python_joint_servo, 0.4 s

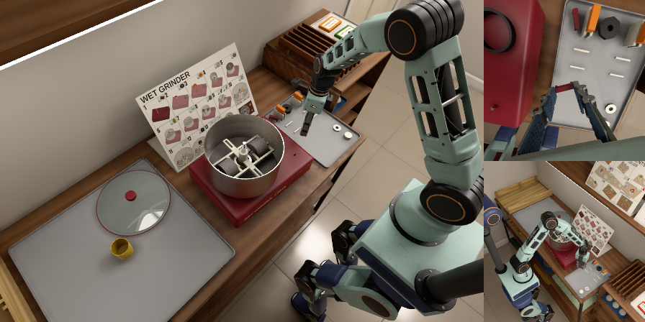R joints -1 38 -21 110 22 36 -61, 475 -127 92, 0 0 -100, 45 -89 0, 38. Torso joints 398. Base. Camera 158 552 926, 37 -40 -84, -69 -72 4
arm.servo_j([-0.014, 0.659, -0.364, 1.925, 0.386, 0.625, -1.063])
arm.gripper.move(0.038)
torso.move(0.398)
base.move(0.000, 0.000, 0.000)

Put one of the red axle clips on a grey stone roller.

arm.servo_j([-0.204, 0.463, -0.401, 1.908, 0.233, 0.828, -0.940])
arm.gripper.move(0.026)
